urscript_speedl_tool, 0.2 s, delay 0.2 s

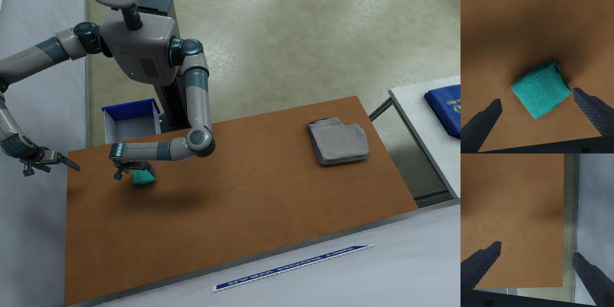R -753 1052 351, 0 100 0, -100 0 -7, 124. L -417 1130 363, 0 100 0, -100 0 9, 124. Base. Camera 2034, 3 92 39, 100 -4 0

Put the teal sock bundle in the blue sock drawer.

speedl(in_tool([0.000, 0.000, 0.000, 0.00, 0.00, 0.00]), a=5) # right
rq_move(8) # right
speedl(in_tool([-0.003, 0.003, 0.012, 0.00, -0.01, 0.65]), a=5) # left
rq_move(7) # left
set_base([0.000, 0.000, 0.00])
